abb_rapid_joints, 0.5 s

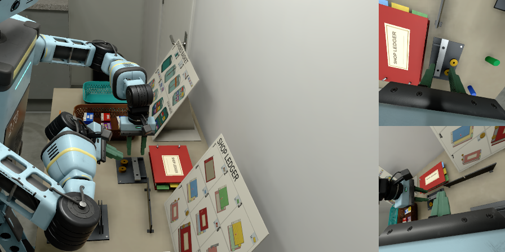R joints 76 28 -87 139 19 -87 -69, 369 -5 181, 67 39 -63, 8 -88 -46, 0. L joints 81 39 -83 108 74 -89 -15, 421 163 89, 0 -1 -100, -99 -13 0, 34. Torso joints 504. Base. Camera 417 -1147 965, 11 86 -50, 99 -7 11
T_ROB_R: MoveAbsJ [75.7,28.5,-86.8,138.8,18.8,-87.0,-69.5], vmax, fine, tool0;
T_ROB_R: g_MoveTo 0.0;
T_ROB_L: MoveAbsJ [81.3,39.0,-82.6,107.9,74.3,-89.5,-14.9], vmax, fine, tool0;
T_ROB_L: g_MoveTo 33.7;
Set_torso [503.8];
Set_base [0.0,0.0,0.0];

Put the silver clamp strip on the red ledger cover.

T_ROB_R: MoveAbsJ [75.7,28.4,-86.8,138.7,18.8,-87.0,-69.5], vmax, fine, tool0;
T_ROB_L: MoveAbsJ [77.4,37.8,-84.5,103.8,70.2,-85.5,-16.9], vmax, fine, tool0;
Set_base [-0.1,-0.1,0.0];
